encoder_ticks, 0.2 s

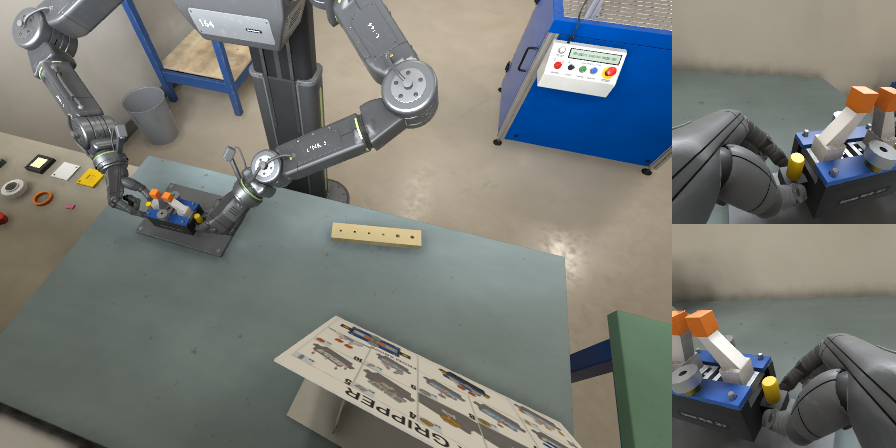R joints 50 52 -80 107 34 -20 93, 508 -70 60, -2 76 -65, 100 2 0, 7, tips 13 26 104, 13 53 105, 5 38 53, -8 35 47, -18 35 43. L joints 67 50 -103 109 1 -21 136, 505 55 60, 2 -77 -64, -100 -2 0, 6, tips 14 -27 105, 13 -54 105, 6 -38 52, -9 -36 47, -18 -35 43. Torso joints 771. Base. Camera 809 457 677, -52 -17 -84, -29 96 -1
2614,2638,1140,3265,2433,1824,3101,7,13,26,104,13,53,105,5,38,53,-8,35,47,-18,35,43,2808,2614,881,3287,2061,1807,3595,6,14,-27,105,13,-54,105,6,-38,52,-9,-36,47,-18,-35,43,771,0,0,2048

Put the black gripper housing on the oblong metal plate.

2615,2641,1139,3266,2434,1827,3100,0,15,48,95,17,32,96,5,37,53,-8,36,47,-18,35,43,2811,2614,880,3289,2064,1806,3595,0,18,-48,96,16,-33,96,6,-38,52,-9,-36,47,-18,-34,44,772,0,0,2048
